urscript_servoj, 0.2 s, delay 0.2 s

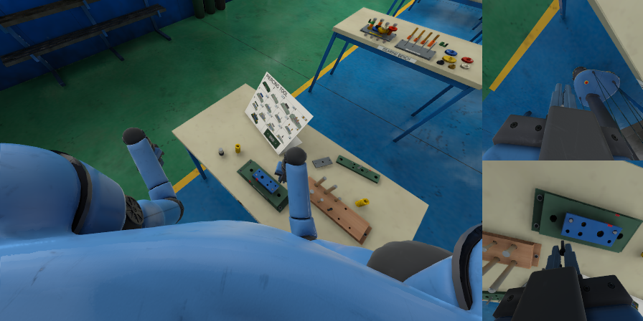R joints -13 0 113 -1 -113 -156, 415 -142 133, 0 -1 -100, 19 98 -1, 12. L joints 40 11 102 0 -112 -41, 395 479 145, 0 0 -100, -2 -100 0, 5. Torso joints 828. Base. Camera 94 10 875, 46 8 -88, 16 -99 0
servoj([-0.2230, -0.0034, 1.9665, -0.0100, -1.9676, -2.7305]) # right
rq_move(223) # right
servoj([0.6958, 0.1847, 1.7747, -0.0026, -1.9600, -0.7128]) # left
rq_move(241) # left
set_torso([0.828])
set_base([0.000, 0.000, 0.0000])

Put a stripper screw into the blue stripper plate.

servoj([-0.4139, 0.2002, 1.7464, 0.0011, -1.9504, -2.9002]) # right
rq_move(240) # right
servoj([0.6961, 0.1842, 1.7757, -0.0019, -1.9607, -0.7129]) # left
rq_move(235) # left
set_base([0.000, 0.000, 0.0001])
